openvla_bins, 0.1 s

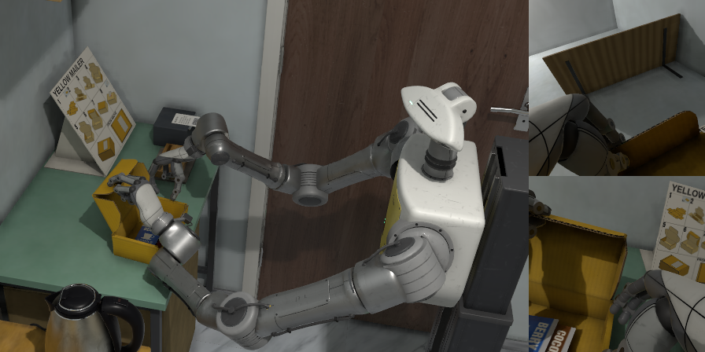R -277 45 2070, -18 94 28, -89 -28 36, 44, tips 14 21 134, 27 85 135, 7 78 135, -11 46 61. L -378 22 1912, -88 -24 41, 4 83 56, 0, tips 17 -43 133, 25 -56 136, 7 -55 135, -11 -46 60. Base. Camera 1347, 8 -81 -58

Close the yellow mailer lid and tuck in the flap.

128 128 128 128 128 128 73 128 126 128 128 128 128 128 129 129 128 128 129 129 129 128 128 130 125 0 126 140 136 131 121 132 129 122 132 128 128 128 128 128 128
